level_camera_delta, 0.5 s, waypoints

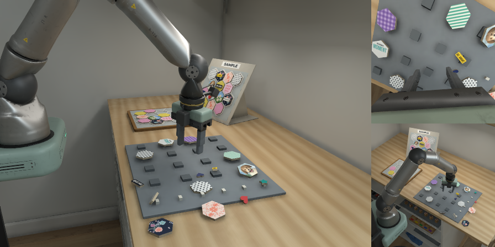R 12 335 800, -3 99 10, 74 9 -67, 62. Camera 1230, 0 32 95, 100 0 0

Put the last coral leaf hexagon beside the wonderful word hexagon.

R542505310504523503500
